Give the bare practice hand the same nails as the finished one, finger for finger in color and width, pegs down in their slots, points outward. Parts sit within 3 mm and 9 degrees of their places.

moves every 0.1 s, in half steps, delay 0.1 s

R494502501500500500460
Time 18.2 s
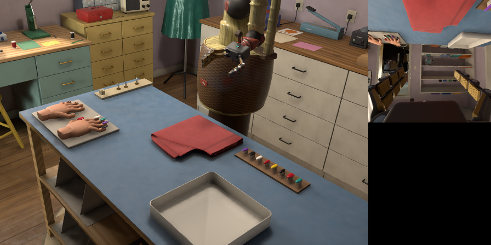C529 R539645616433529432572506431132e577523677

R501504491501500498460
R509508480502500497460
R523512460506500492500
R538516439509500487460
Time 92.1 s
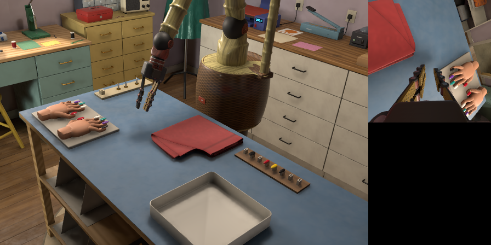C529 R467684606471591469413461469024e527545676

R596502441507458505500
R594502440505458506500
R596502438505456506500
R596500441505456506500
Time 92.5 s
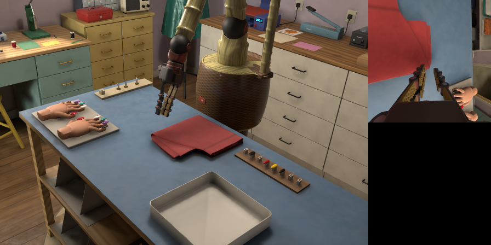C529 R488684594476591466428460443024e536544672

R596500441504458505500
R596502441503458507500
R594502440503456507500
R594502440503456507500
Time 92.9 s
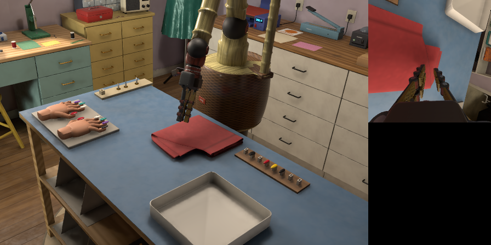C529 R508684582481591463451458423024e544544667

R594500440503456507500
R597500439501456508500
R596500441501456508500
R596502441501458508500
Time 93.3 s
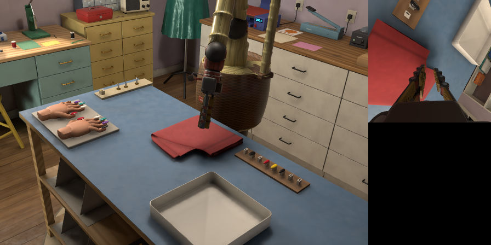C529 R529684570486591460480458412024e551545662

R594500440501458508500
R596502438499456509500
R596500438499456509500
R596500441499458509500
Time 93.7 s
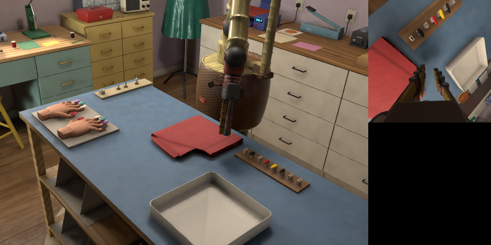C529 R550684558492590458510459409024e559547655

R596498441500458510500
R596502441500458510500
R596504441504458508500
R595508442514462508500
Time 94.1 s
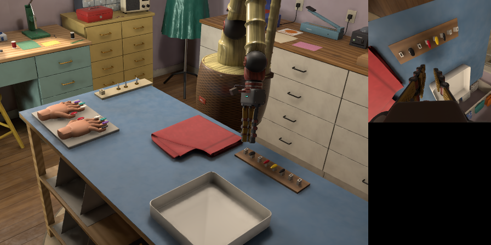C529 R571684546497590457540461417024e568551649

R575508453518470506500
R537506475510484503500
R506504495
hold
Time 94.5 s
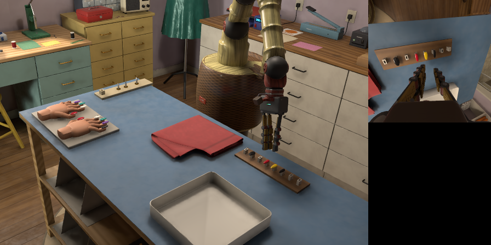C529 R587686537501594466558472424024e574558641

hold
hold
hold
R497504498
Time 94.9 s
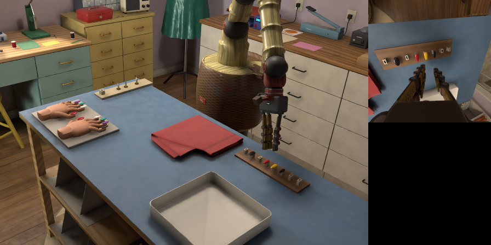C529 R586685537501594465558471424024e574557641

hold
R496502499
hold
hold
R526514484516494502500
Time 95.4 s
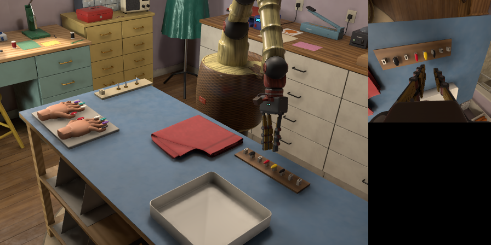C529 R586686537501594465558471424024e574558641

R554526469532488503500
R560542464538488505500
R544550472537490504500
R525546489532494503500
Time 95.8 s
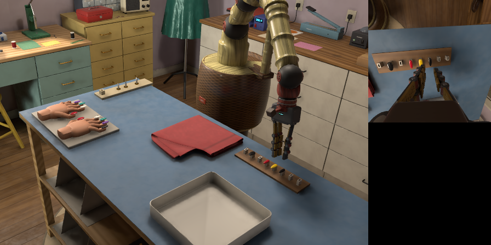C529 R596691531500599485563488424024e578569631

R511538498523498502500
R502532501513500499500
R497524500506500499500
R496514499
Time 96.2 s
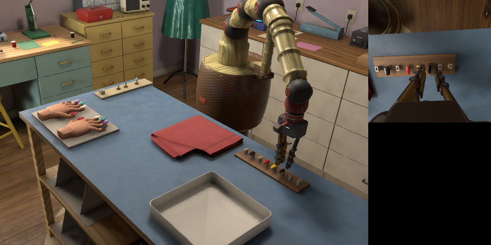C529 R599699530500600500565500424024e581583622

hold
hold
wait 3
R498500503
hold
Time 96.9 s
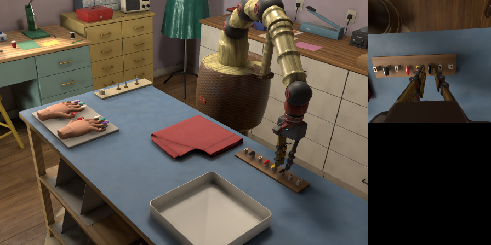C529 R599700530499600500565501424024e581585621

hold
R497500500
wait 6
R497508500
R497514500498500499500
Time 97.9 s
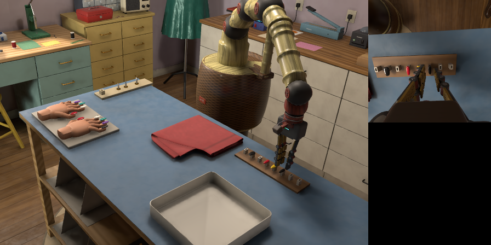C529 R599699531499600500565501424024e581584621

R497520500
R496520499
R497520500
R497516500
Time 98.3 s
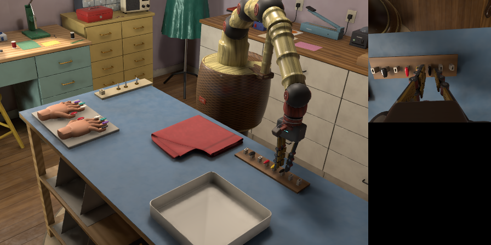C529 R599702531500600500565500424024e581586621

R497512500
R497508500
hold
R497502500500500500484
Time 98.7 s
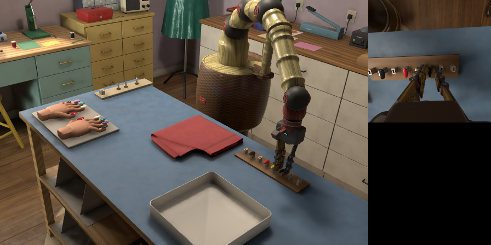C529 R599705531500600500565500424024e581587620

hold
hold
hold
hold
hold
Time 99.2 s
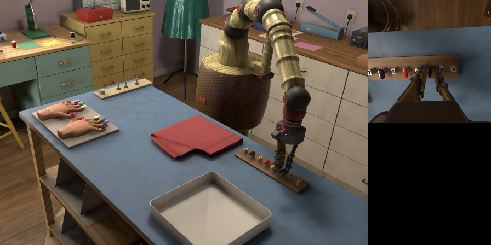C529 R599705531500600500565500424017e581587620

hold
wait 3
R497502500500500500495
hold
hold
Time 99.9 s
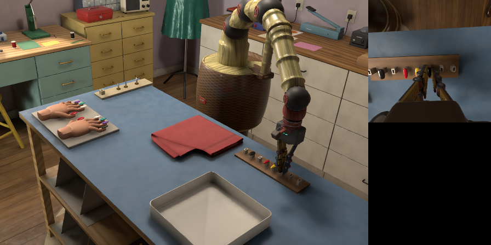C529 R599705531500600500565500424010e581587620

hold
hold
hold
R497494500
R497486500
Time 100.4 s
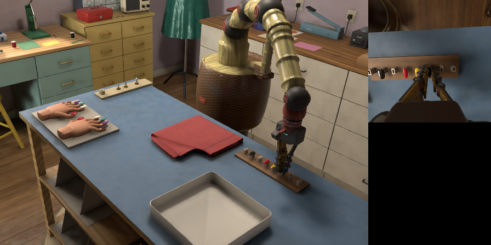C529 R599705531500600500565500424010e581587620

R498472499498500499500
R497464500496500499500
R490450503482500497500
R480442508471502496500
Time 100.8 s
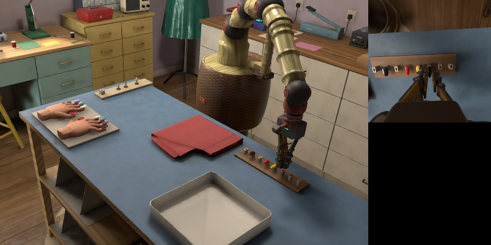C529 R599698530500600497565498424010e581583622

R463440518462506495500
R446450528462510495500
R426464538462518495500
R412474545466524493500
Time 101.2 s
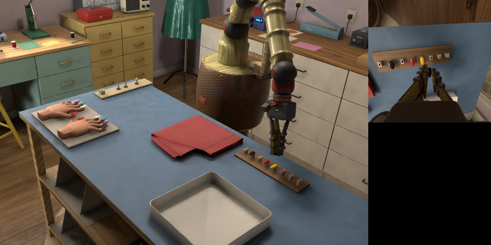C529 R590687535502596470560475424010e577563635

R401486553476532493500
R396492554487536491500
R395500555497540490500
R393502557501542488500
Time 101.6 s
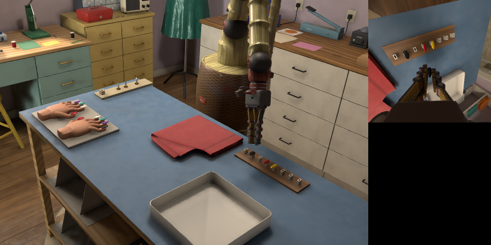C529 R571684545498589455540459418010e568552648

R391502557503542490500
R391502557503540490500
R391502557503540490500
R391502557503542490500
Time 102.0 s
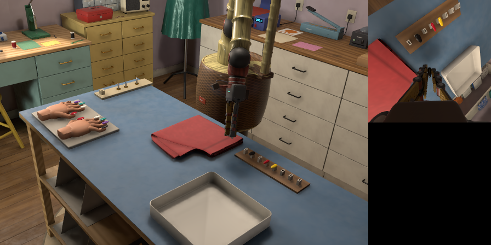C529 R550684558493590457511458410010e560548655

R391500557500542490500
R390502559500540490500
R390500559500540490500
R389500556501540491500
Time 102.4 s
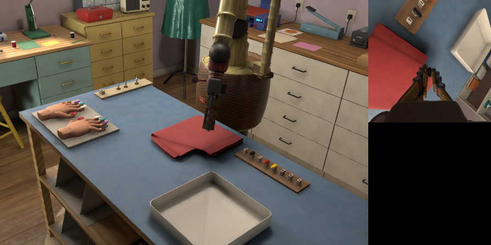C529 R529684570487590459481457412010e552545661

R389500556500540493500
R390502559499540492500
R390502559499542492500
R388500558497542490500
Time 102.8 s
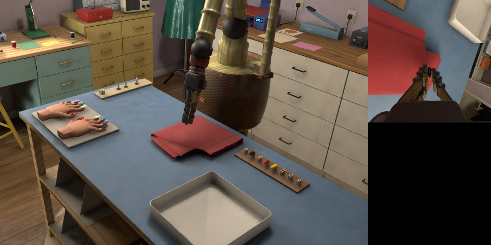C529 R508684582481590462454457422010e544544666

R388500558496542492500
R390502559496542492500
R390500559496542492500
R390500559496542492500
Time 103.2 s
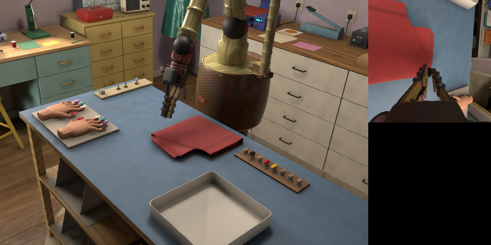C529 R487684593476591465431459441010e536544671

R388502561495542494500
R390504562495542494500
R391502560495542494500
R390500559493542495500
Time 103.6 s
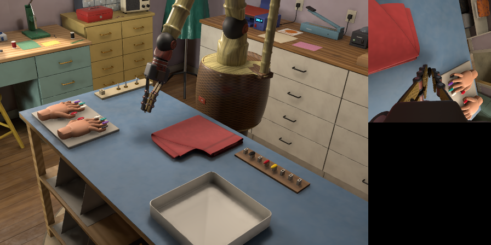C529 R466684605471590469415461466010e528545675

R390502559492542494500
R391502560492542494500
R391502560492542494500
R391502560491540496500
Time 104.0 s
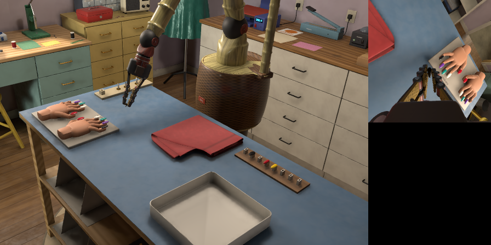C529 R445684617467590472407464494010e519548679

R391502560491540496500
R391502560490542497500
R392502558490542497500
R392502558490542497500
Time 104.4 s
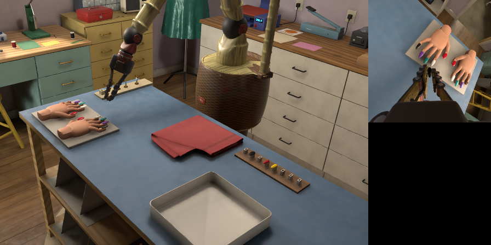C529 R424684629462589476408468524010e509551683

R391502557488542496500
R392502558488542496500
R392504558489540495500
R392504558490538493500
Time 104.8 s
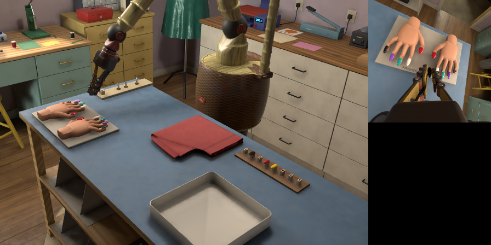C529 R402684641459589480419474552010e499557687

R396510556496536485500
R406514553502532477500
R440512533503520482500
R475508511
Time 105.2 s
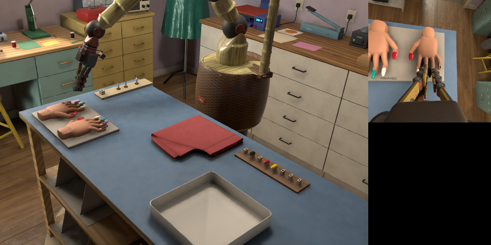C529 R383685653467593487431485571010e486566690

R497500498502500501500
hold
R498502496
hold
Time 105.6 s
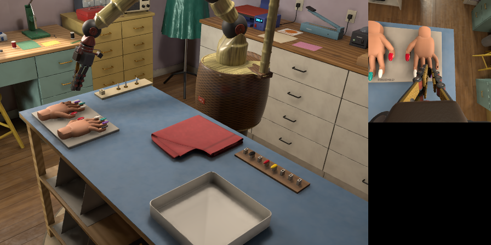C529 R382685653467594488431485571010e484568690

hold
R495504497
R495506497
hold
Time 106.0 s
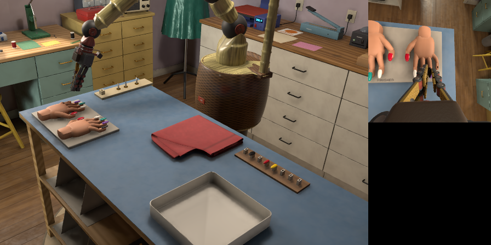C529 R382686653467594488431485571010e484569690

hold
hold
R472516512504506483500
R449530527509510470500
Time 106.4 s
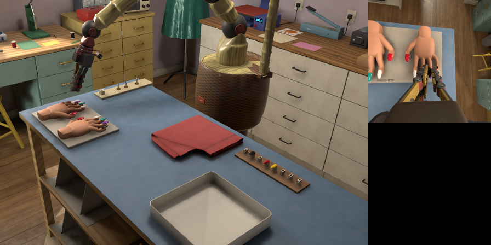C529 R382686653468594488431485571010e483569690

R439546530512510462500
R451554524511508464500
R471552514509504470500
R484546506508502479500
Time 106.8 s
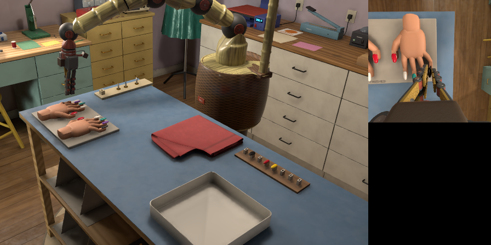C529 R372694659493600497434497575010e469590689

R491534499505500489500
R493524495
R495514497501500498500
R495510497
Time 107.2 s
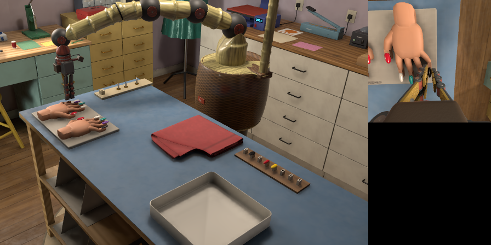C529 R371700660500600500434500575010e463605688

hold
hold
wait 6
R495506497
R497510498500502500500
